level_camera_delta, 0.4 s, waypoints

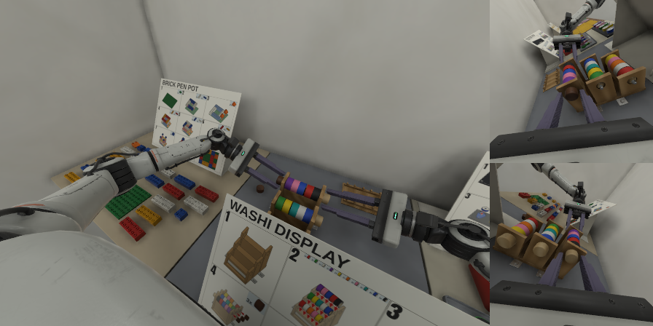R 259 408 318, -72 31 62, 47 -44 76, 43. L 116 406 406, 84 44 -32, -49 36 -80, 43. Base. Camera 515, 0 63 77, 100 0 0

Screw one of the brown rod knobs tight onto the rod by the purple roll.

R501498502581499450477 L501499500438500538477 B500500500
